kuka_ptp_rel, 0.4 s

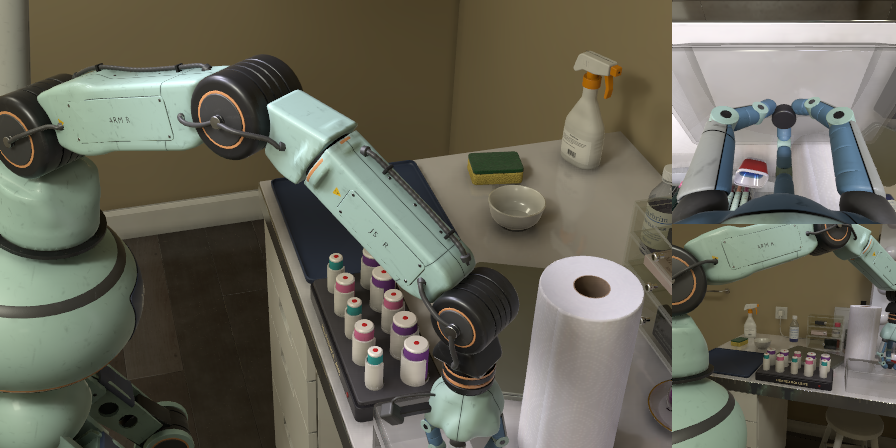R joints 48 57 58 7 60 -113, 423 -491 98, 0 0 -100, 47 88 0, 22, tips 0 -19 146, 16 9 146, -17 10 146. Torso joints 271. Base. Camera 88 -1325 1101, 17 79 -58, 98 -22 0

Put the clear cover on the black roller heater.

PTP_REL {A1 0.37, A2 -5.87, A3 -0.43, A4 -0.34, A5 6.30, A6 0.44}
GRIP(6.6)
